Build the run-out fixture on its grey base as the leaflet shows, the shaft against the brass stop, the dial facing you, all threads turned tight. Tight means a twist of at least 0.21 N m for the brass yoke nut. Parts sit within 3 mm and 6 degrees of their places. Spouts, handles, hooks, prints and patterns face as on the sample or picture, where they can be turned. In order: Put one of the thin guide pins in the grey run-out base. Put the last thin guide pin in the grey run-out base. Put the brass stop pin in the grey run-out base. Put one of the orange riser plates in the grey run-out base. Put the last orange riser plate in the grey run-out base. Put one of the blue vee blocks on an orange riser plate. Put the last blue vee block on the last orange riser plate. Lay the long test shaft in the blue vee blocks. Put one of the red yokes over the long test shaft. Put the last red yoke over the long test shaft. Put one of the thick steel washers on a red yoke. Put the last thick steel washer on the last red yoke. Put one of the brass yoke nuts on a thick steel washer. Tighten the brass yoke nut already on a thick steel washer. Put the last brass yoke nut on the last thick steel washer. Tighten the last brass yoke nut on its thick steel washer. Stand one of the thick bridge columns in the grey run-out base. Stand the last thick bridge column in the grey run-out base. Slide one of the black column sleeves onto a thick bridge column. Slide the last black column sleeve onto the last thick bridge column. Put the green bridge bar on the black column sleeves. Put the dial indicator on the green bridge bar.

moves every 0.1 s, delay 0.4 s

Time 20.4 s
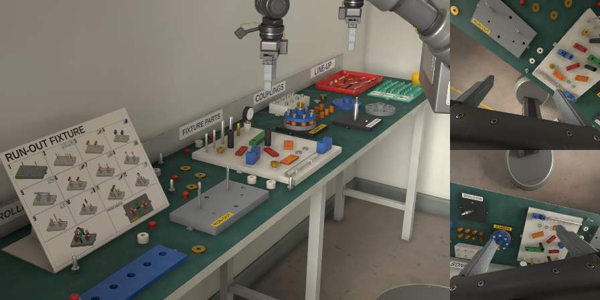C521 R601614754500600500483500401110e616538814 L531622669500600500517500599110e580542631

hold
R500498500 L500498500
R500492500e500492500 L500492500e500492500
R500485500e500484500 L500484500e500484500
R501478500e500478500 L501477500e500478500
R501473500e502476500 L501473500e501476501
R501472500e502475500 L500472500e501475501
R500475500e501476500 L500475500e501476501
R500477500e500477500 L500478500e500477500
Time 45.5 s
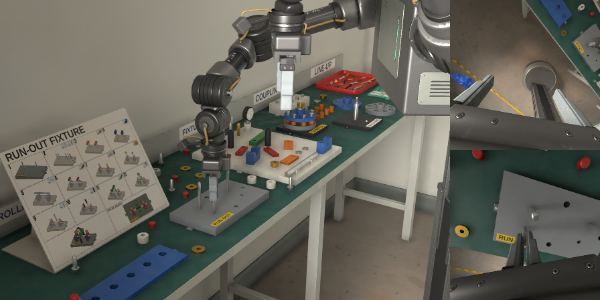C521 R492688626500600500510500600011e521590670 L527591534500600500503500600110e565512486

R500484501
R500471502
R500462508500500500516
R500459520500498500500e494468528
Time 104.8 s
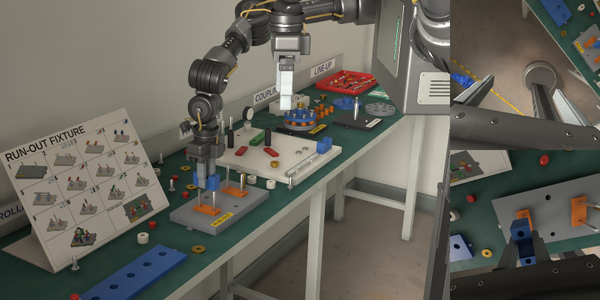C521 R487680629500600500556500583026e519580672 L527591534500600500503500600110e565512486

R500503501
R501501501
hold
hold
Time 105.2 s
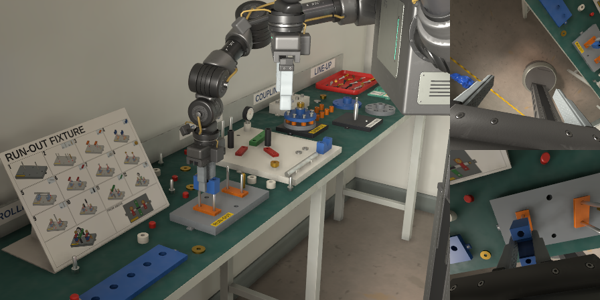C521 R487682629500600500556500583026e520581671 L527591534500600500503500600110e565512486

hold
R500506500
R500514500
R500519500
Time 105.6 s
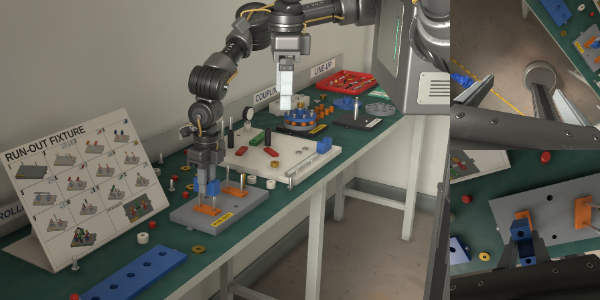C521 R487683629500600500556500583026e520582671 L527591534500600500503500600110e565512486

R500519500
R500517500
R501513500
R501508500
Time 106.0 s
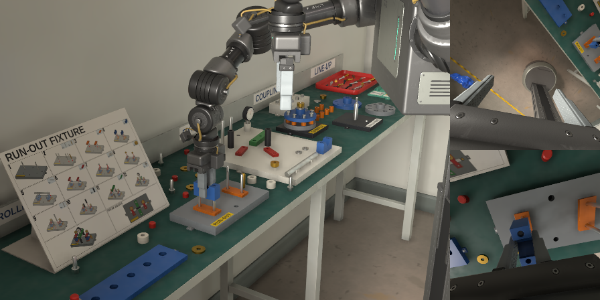C521 R487688630500600500556500583026e521586669 L527591534500600500503500600110e565512486

R501506500500500500512
R500503500
hold
hold
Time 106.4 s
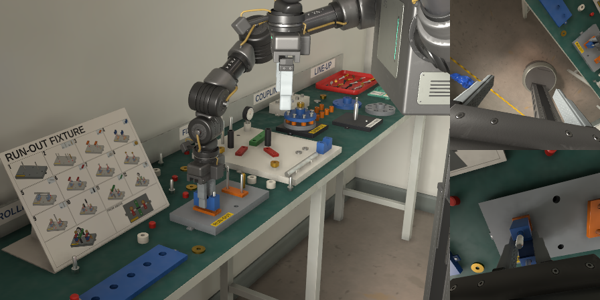C521 R487694629500600500556500583026e522590667 L527591534500600500503500600110e565512486

R500499500
R500493500
R500484500
R500470500
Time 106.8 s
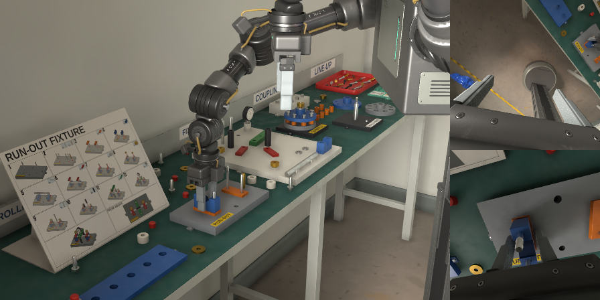C521 R487695629500600500556500583038e522591666 L527591534500600500503500600110e565512486

R501458501500501500504
R505449506500503500500
R511448513500507500500e492462530
R520456525500511499500e495467541
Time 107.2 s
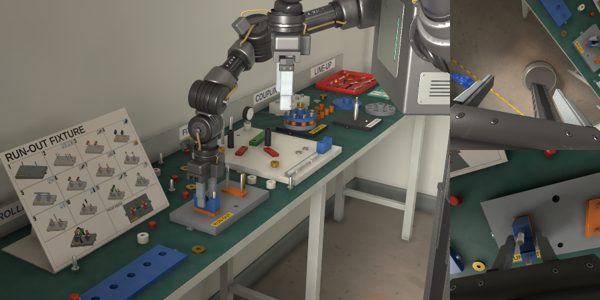C521 R487689629500600500556500583038e521587669 L527591534500600500503500600110e565512486

R529468535500515499500
R536483542500517499500
R538494545500517499500
R539502547500517499500
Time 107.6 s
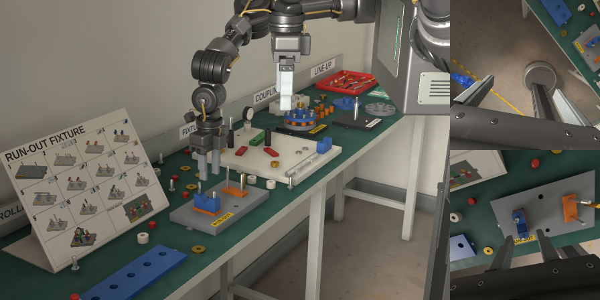C521 R491669634499600500563500577042e518572681 L527591534500600500503500600110e565512486

R540505547500517499500
R539507545500517499500e516505547
R539507545500517499500
R539507545500517499500
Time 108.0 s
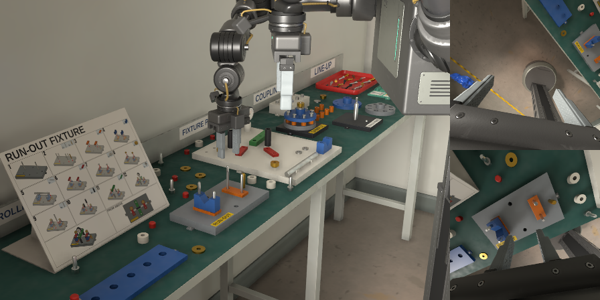C521 R506665652499600500580500560042e521570704 L527591534500600500503500600110e565512486

R539507546500517500500
R538507545500517500500
R538507545500517499500
R538506545500517499500e535502543
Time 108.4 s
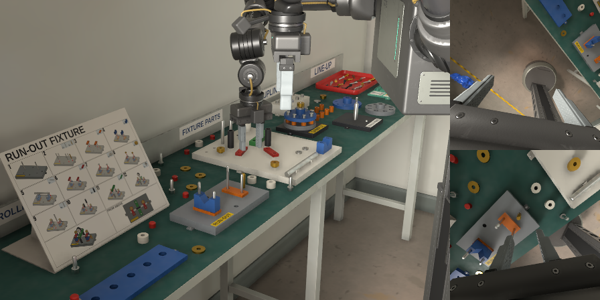C521 R522668670500600500592500540042e529573724 L527591534500600500503500600110e565512486

R538506545501516500500
R538506545501516500500
R539507545500517500500
R539507545500517500500
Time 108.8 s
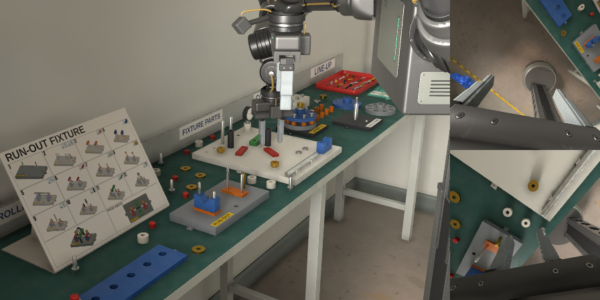C521 R537670688500600499599500516042e542575743 L527591535500600500503500600110e565512486

R538506545500516499500
R538506545500516499500
R537506545500516500500
R538507544500517500500
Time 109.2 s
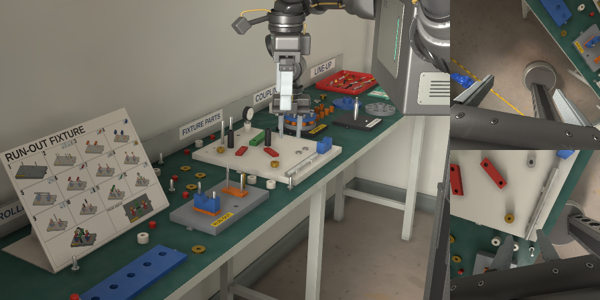C521 R553673706499600500600501493042e563577760 L527591534500600500503500600110e565512486

R537508544500517500500
R535509541501517500500
R531511536501516500500
R522511526500513500500
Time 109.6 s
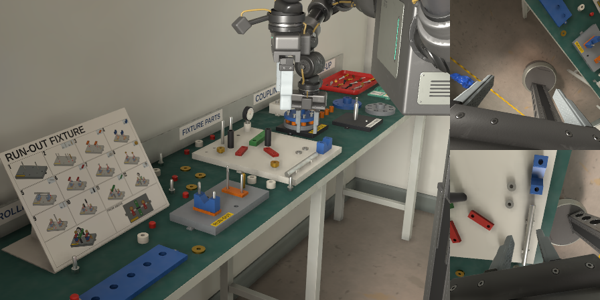C521 R569676725500600500595500470042e592575772 L527591534500600500503500600110e565512486

R512510516500510500500
R504506506
R501502501500502500500
hold
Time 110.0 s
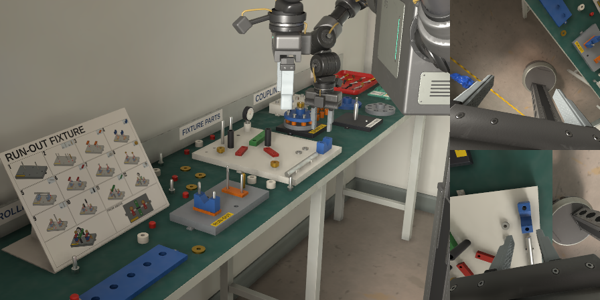C521 R581680739500600500586500449042e613571775 L527591535500600500503500600110e565512486

hold
hold
R500503500
R501507500
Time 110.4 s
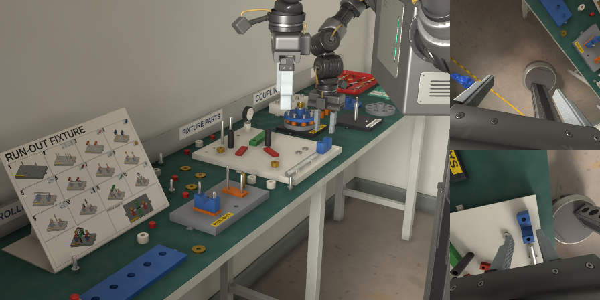C521 R582682741500600500584500445042e615571775 L527591534500600500503500600110e565512486

R501511499
R501513499
R500514499
R501514500
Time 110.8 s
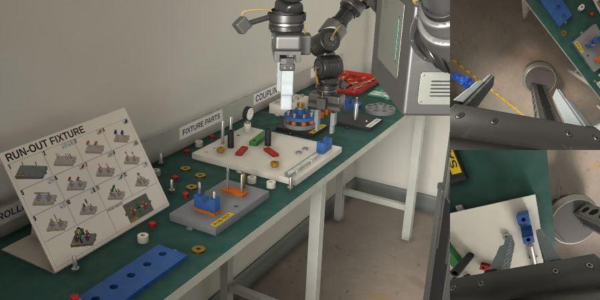C521 R583683741500600500584500445042e614571775 L527591534500600500503500600110e565512486

R500514499
R500514500
R500514500
R501514500
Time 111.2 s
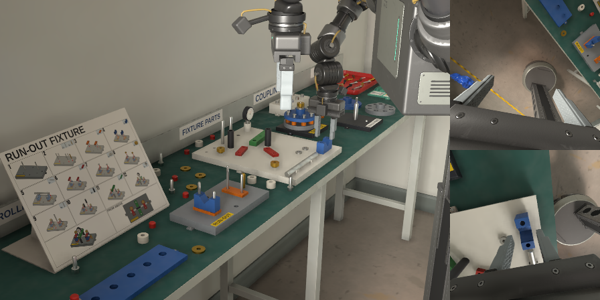C521 R583688740500600500584500446042e610573774 L527591534500600500503500600110e565512486

R500512500
R500510499
R500507500
R500504500
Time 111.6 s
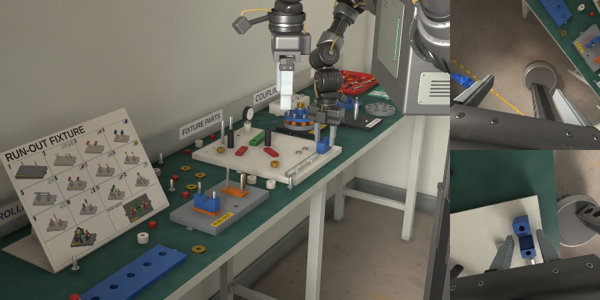C521 R583694740500600500584500446042e605576774 L527591534500600500503500600110e565512486

hold
hold
R500500500500501500460
R500500500500501500460
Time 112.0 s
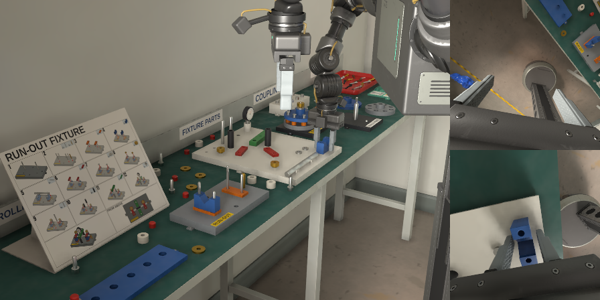C521 R583698740500600500584500445042e603578774 L527591534500600500503500600110e565512486

R500500500500500500460
R500500500500500500460
hold
hold
hold
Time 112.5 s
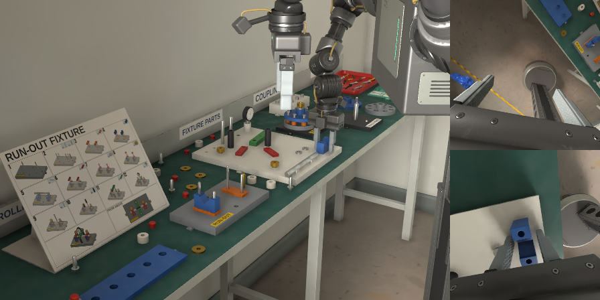C521 R583698740500600500583500445034e603578774 L527591534500600500503500600110e565512486

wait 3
R500493500
R500485499500499500500
R498470497500496500500
R495457493500492500500
R487454484500487500500
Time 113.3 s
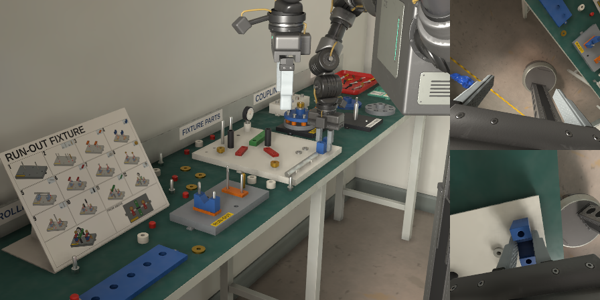C521 R583698740500600500583500445026e603577774 L527591534500600500503500600110e565512486

R478457475500482500500
R469466466500480500500
R464477461500480500500
R460486457500480500500
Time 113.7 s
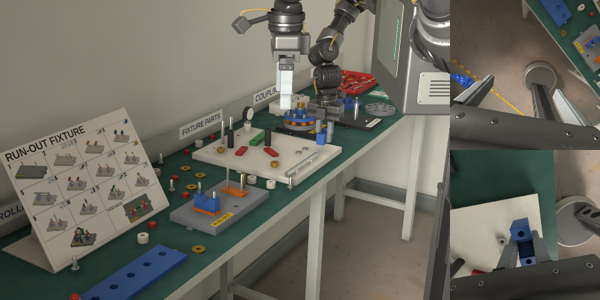C521 R581685739500600500587500451026e610572775 L527591535500600500503500600110e565512486

R460492456500479500500
R460495456500480500500
R461496456500480500500
R461496456500480500500e436504464
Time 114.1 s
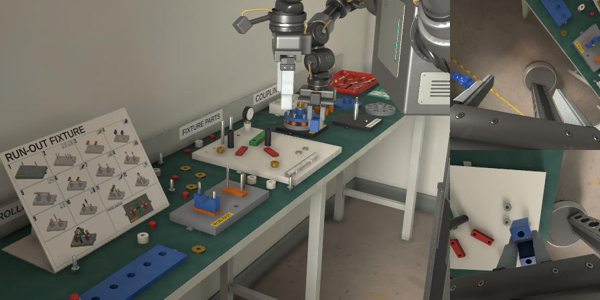C521 R569673725500600500597500477026e591575772 L527591535500600500503500600110e565512486

R461496456500480500500e438495460
R461496457500481501500e444490458
R461496457500481501500
R461495456500480501500
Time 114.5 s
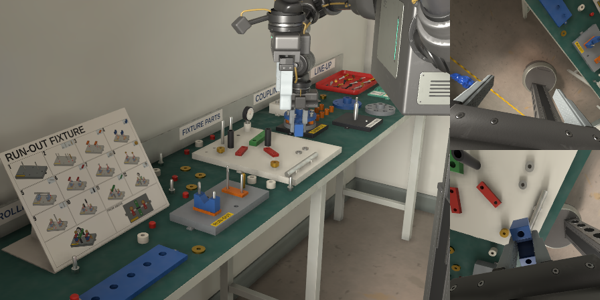C521 R553671708500600500600500505026e563579760 L527591535500600500503500600110e565512486

R462496456500480500500e460492454
R461495456500480500500e463485454
R460496457500480500500e468488453
R461497457500481500500e474495455
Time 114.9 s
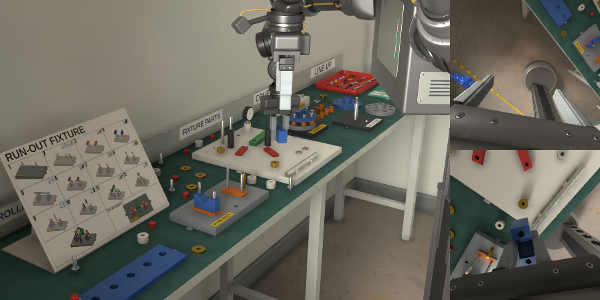C521 R536670690500600500595500533026e542577742 L526591534500600500503500600110e564512486

R462499457499480501500e478498456
R466504462499480501500e482501458
R471510469500481501500e486504462
R483514482500484500500
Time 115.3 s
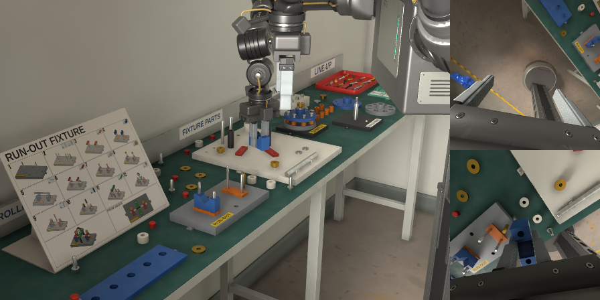C521 R520669672501600500582499558026e529573723 L527591534500600500503500600110e565512486

R494514494500489500500e498513490
R500509500500494501500
hold
hold
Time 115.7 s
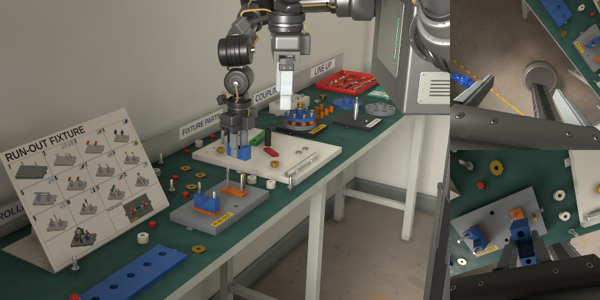C521 R507672658500600500563500578026e523574708 L527591534500600500503500600110e564512486

hold
hold
R500499500
R501501501
